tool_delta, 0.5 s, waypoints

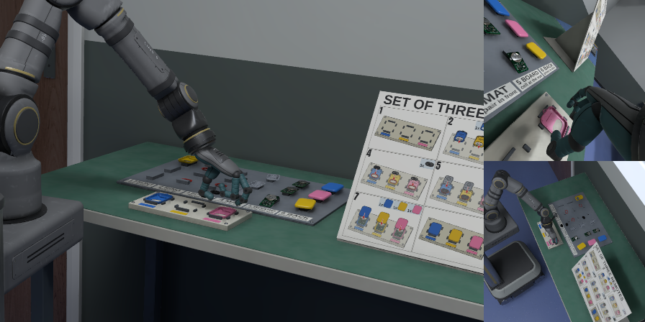R -7 475 1496, 0 100 0, 89 0 -45, 32, tips 13 9 91, 13 70 92, 5 37 62. Base. Camera 503, 1 25 97, 100 -6 0

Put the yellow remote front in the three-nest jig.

R500500490t500500500i500500500m500500499
